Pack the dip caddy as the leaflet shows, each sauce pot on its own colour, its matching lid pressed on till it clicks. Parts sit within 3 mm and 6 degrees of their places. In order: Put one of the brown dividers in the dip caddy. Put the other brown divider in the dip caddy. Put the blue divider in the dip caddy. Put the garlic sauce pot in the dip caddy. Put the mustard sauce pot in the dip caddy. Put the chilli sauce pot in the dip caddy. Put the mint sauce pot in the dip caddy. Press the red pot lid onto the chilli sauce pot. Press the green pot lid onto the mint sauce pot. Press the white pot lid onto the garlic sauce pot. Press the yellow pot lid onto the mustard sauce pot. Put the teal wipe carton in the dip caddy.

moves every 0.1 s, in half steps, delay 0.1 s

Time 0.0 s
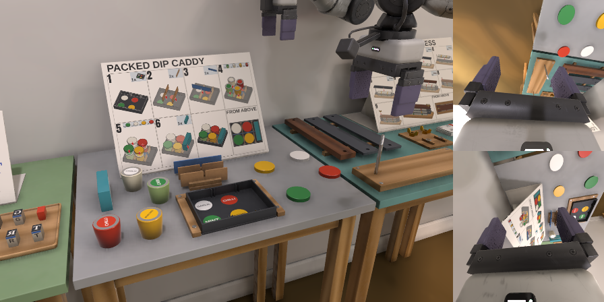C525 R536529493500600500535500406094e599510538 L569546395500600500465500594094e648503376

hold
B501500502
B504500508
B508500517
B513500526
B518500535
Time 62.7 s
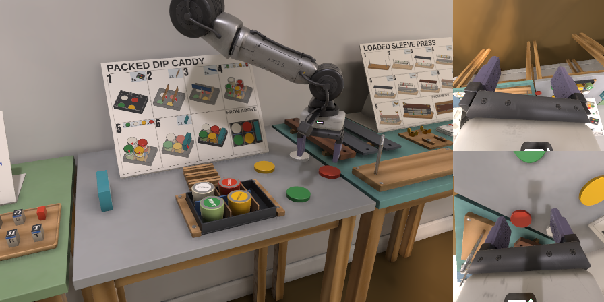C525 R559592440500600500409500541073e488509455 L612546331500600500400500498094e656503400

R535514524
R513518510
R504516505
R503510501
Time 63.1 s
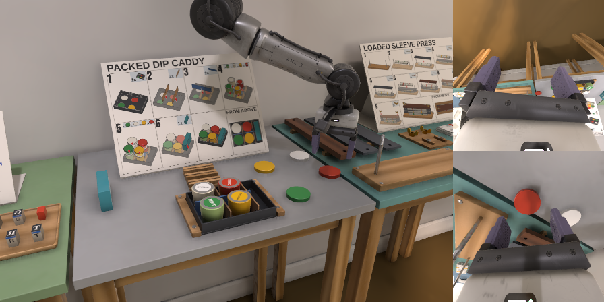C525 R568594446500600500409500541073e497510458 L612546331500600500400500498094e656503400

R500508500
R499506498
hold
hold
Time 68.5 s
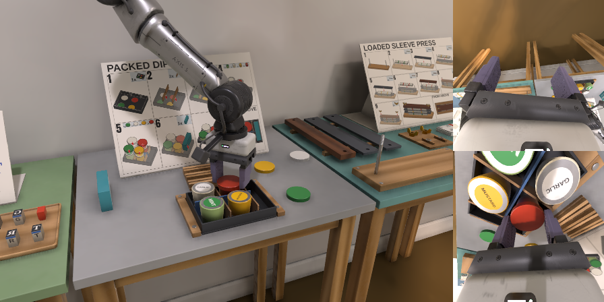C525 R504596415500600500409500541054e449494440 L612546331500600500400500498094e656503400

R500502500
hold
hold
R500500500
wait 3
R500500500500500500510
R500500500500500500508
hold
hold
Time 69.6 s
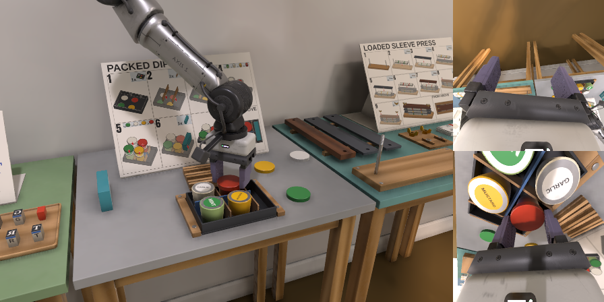C525 R504596415500600500409500541054e449494440 L612546331500600500400500498094e656503400

hold
hold
hold
R500492500
R502482499498500501511
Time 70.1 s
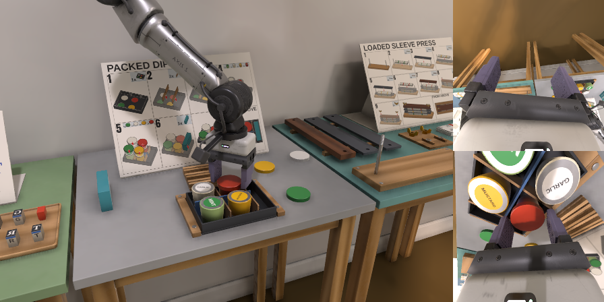C525 R504596415500600500409500541062e449494440 L612546331500600500400500498094e656503400

R515478500
R538482501
R571488504
R596496504
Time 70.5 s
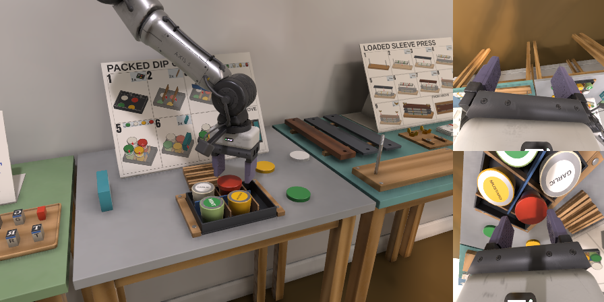C525 R507592415500600500409500541062e449494440 L612546331500600500400500498094e656503400

R611500504
R616502502
R606502502500498500500
R587506504
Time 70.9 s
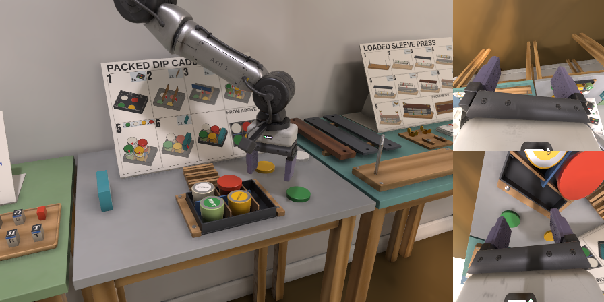C525 R528591415500600500409500541073e463503441 L612546331500600500400500498094e656503400

R555514502
R527522501
R506520499
R500514500
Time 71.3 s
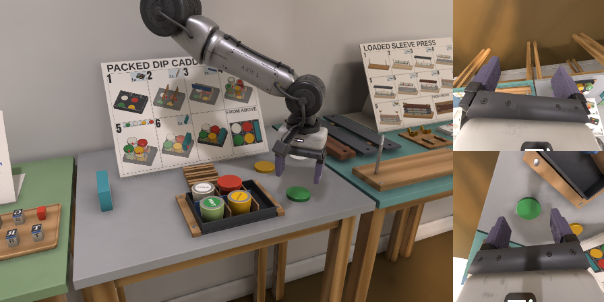C525 R541594416500600500409500541073e474508440 L612546331500600500400500498094e656503400

R500510500
R500508500
R500504500
hold
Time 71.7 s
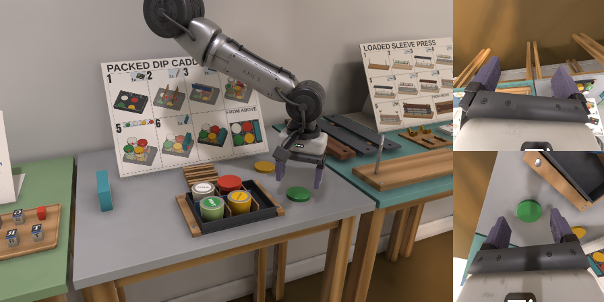C525 R541597416500600500409500541073e475509440 L612546331500600500400500498094e656503400

hold
R500510500
R500522500
R500534500
R500542500500502500500
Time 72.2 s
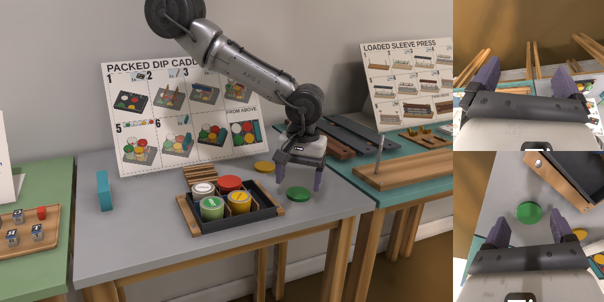C525 R541599416500600500409500541073e476509439 L612546331500600500400500498094e656503400

R499538498
R499528498500500500460
R500512500500500500460
R498504501500500500460
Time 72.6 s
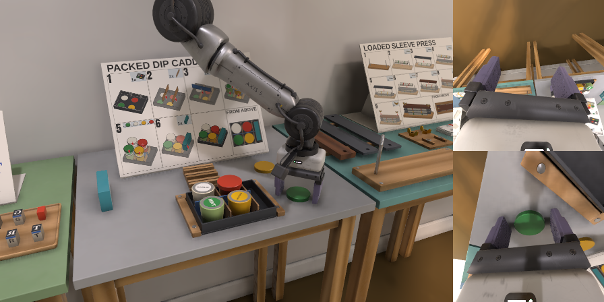C525 R541606416500600500409500541073e481510438 L612546331500600500400500498094e656503400

R500500500
hold
hold
R500500500500500500460
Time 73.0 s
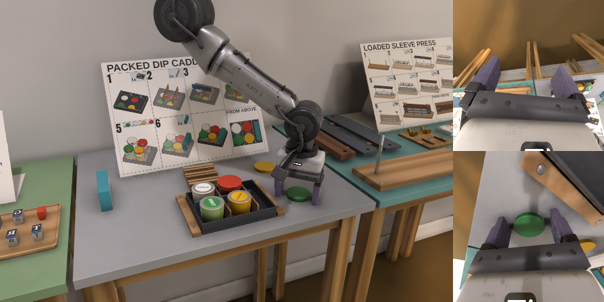C525 R541607416500600500409500541072e481510438 L612546331500600500400500498094e656503400

R500500500500500500460
R500500500500500500460
R500500500500500500490
R500498500500500500490
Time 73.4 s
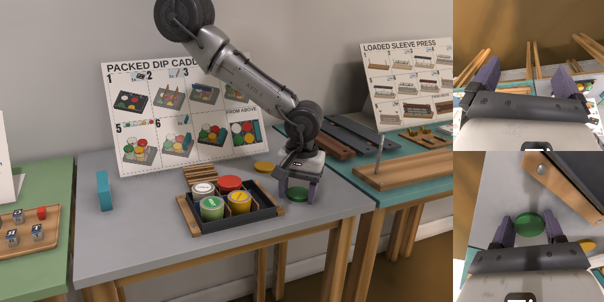C525 R541607416500600500409500541054e481510438 L612546331500600500400500498094e656503400

R500486500500500500490
R497470499
R487446495e464488513
R473428488
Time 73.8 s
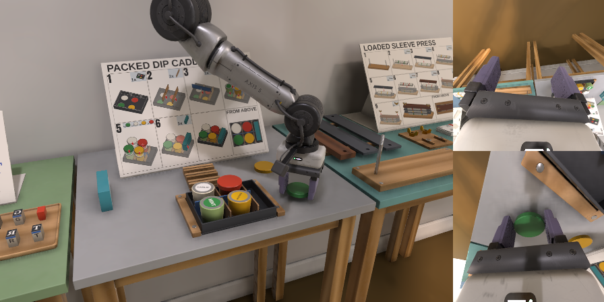C525 R541603416500600500409500541054e479510439 L612546331500600500400500498094e656503400

R442432473
R413452455
R390474443
R386490443
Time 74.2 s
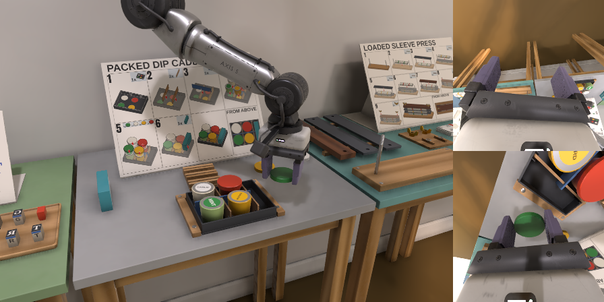C525 R528590409500600500409500541054e465504438 L612546331500600500400500498094e656503400

R386500443
R388500444
R396500447
R411500456
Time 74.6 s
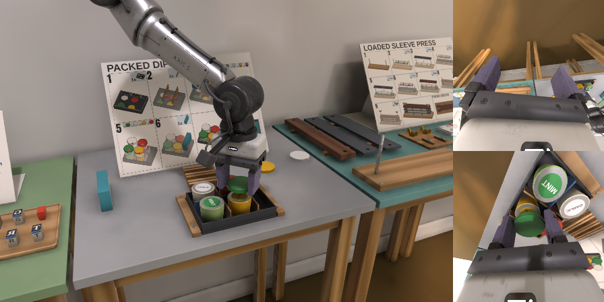C525 R504590397500600500409500541054e450495432 L612546331500600500400500498094e656503400

R439502470
R464506483
R486510493
R497510497
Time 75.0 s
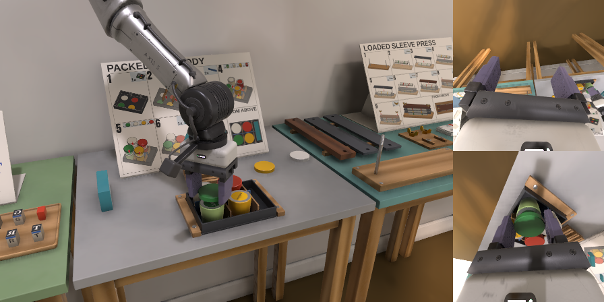C525 R493591391500600500409500541054e444490428 L612546331500600500400500498094e656503400

R500508500
R500506500
R502504499
hold
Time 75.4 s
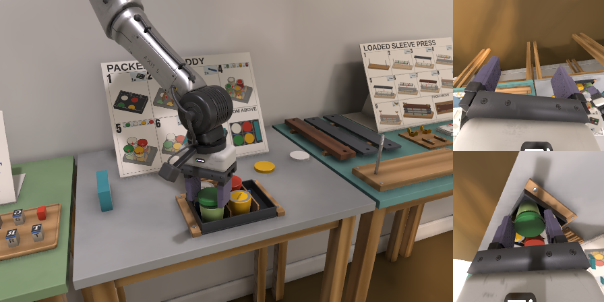C525 R493592391500600500409500541054e444491427 L612546331500600500400500498094e656503400

hold
hold
R500504500
R500508500
R500512500
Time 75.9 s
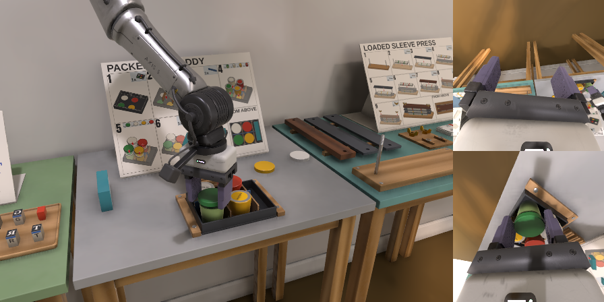C525 R493593391500600500409500541054e445491427 L612546331500600500400500498094e656503400

R500514500
R500512500
R500510500
R500510500
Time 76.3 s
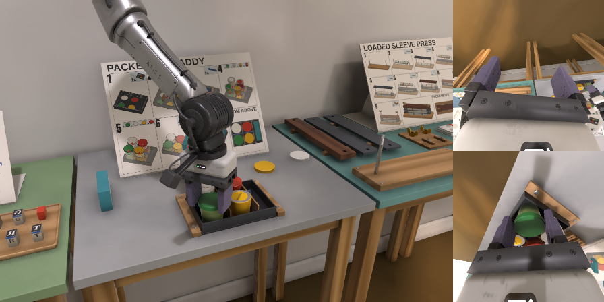C525 R493595391500600500409500541054e446492427 L612546331500600500400500498094e656503400

R500510500e509508505
R500514500500500500500
R500516500
hold
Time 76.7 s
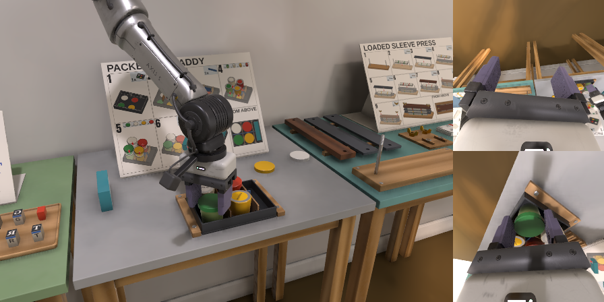C525 R493596391500600500409500541054e447493427 L612546331500600500400500498094e656503400

hold
R500508500
R500502500
R500500500
hold
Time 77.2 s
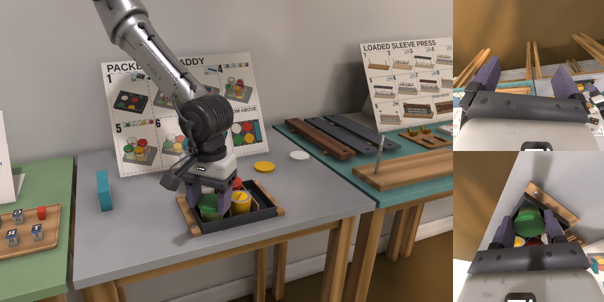C525 R493596391500600500409500541054e447493427 L612546331500600500400500498094e656503400

hold
R500500500500500500510
R500500500500500500508
hold
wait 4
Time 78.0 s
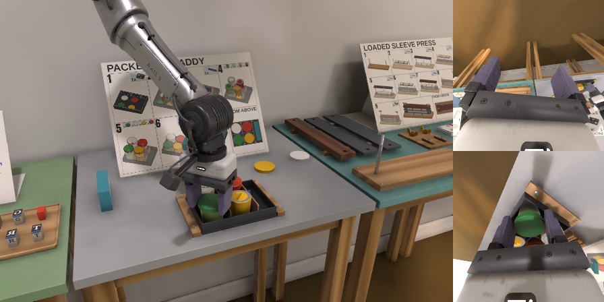C525 R493596391500600500409500541059e447493427 L612546331500600500400500498094e656503400

hold
R500498500
R501488502
R502478506500500500511
R515476520
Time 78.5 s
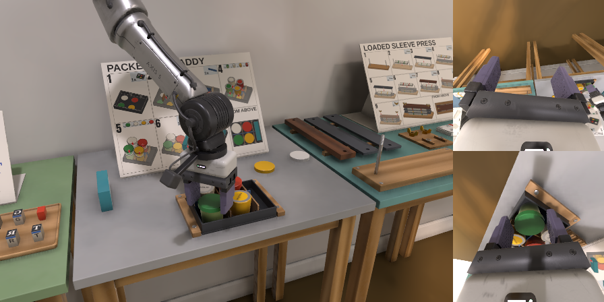C525 R493594391500600500409500541062e446492427 L612546331500600500400500498094e656503400

R532482538
R552492565
R567498584
R576500595
